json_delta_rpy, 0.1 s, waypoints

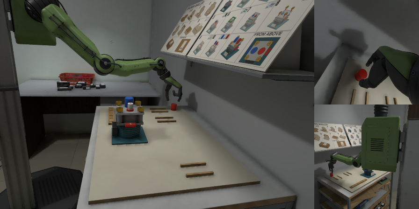R 658 -400 896, 0 0 -100, 81 -59 0, 30, tips 15 16 124, 15 78 126, 7 44 74, -10 40 66. Base. Camera -72 -1195 1193, 58 76 -30, 80 -59 7

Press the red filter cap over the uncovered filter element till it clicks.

{"arm": {"position": {"x": 2.1, "y": -4.7, "z": -7.3}, "rotation": {"roll": -0.1, "pitch": -0.2, "yaw": 0.1}, "thumb": {"thumb_x": 0.6, "thumb_y": 0.3, "thumb_z": 0.0}, "index": {"index_x": 0.0, "index_y": 0.1, "index_z": 0.0}, "middle": {"middle_x": 0.0, "middle_y": 0.0, "middle_z": 0.1}, "ring": {"ring_x": 0.0, "ring_y": 0.5, "ring_z": -0.2}}}
